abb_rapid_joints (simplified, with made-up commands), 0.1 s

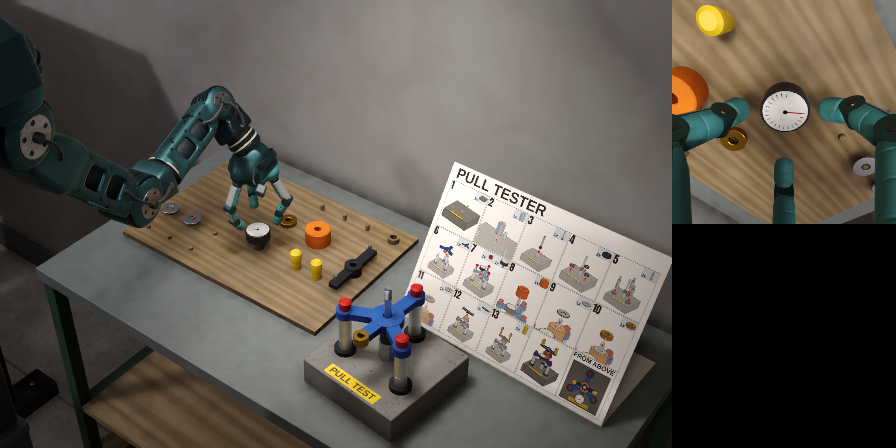R joints -10 35 70 -40 -95 -106, 584 21 94, 1 0 -100, -34 94 0, 64, tips 0 -40 153, 35 20 153, -35 20 153. Torso joints 798. Base. Camera -565 -1063 1271, 63 49 -61, 61 -79 -1
MoveAbsJ [-10.4,34.9,69.7,-39.6,-94.9,-106.3], v10, fine, tool0;
g_MoveTo 63.6;
Set_thumb [0.0,-40.1,152.5];
Set_index [34.6,19.9,152.7];
Set_middle [-34.8,20.1,152.6];
Set_torso [798.0];
Set_base [0.0,0.0,0.0];

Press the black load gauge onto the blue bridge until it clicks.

MoveAbsJ [-10.2,34.9,67.7,-39.3,-93.3,-105.5], v80, fine, tool0;
Set_thumb [0.0,-40.1,152.4];
Set_index [34.4,19.9,152.7];
Set_middle [-34.5,19.8,152.5];
